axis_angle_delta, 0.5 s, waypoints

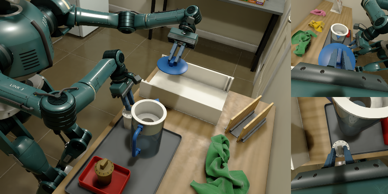R 464 36 129, 35 -4 -94, -11 -99 0, 25. L 587 180 289, -14 -82 -56, -99 16 0, 15. Base. Camera 676 -641 819, -16 72 -67, 96 29 8

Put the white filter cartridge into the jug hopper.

right position: 0.1 0.0 -1.0; rotation: -0.27 0.70 -0.66 0.3; gripper: 0.0
left position: 0.0 0.0 0.0; rotation: 0.49 0.18 -0.85 0.2; gripper: 0.0
base: 0.0 0.0 0.0
